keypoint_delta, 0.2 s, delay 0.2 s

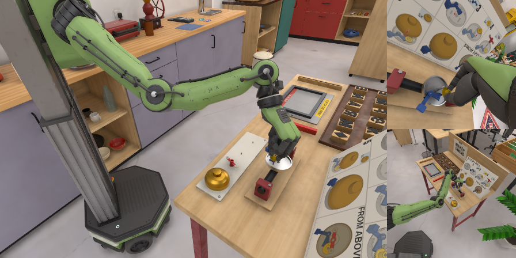R 207 446 443, -17 98 -11, 55 0 -83, 1, tips 15 34 124, 16 56 126, 7 44 67, -10 42 58. Base. Camera 1416, -3 61 79, 100 5 0

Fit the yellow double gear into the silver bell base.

R499504498503501497498501504t501506498i501495498m500500500r500500500 B500500500
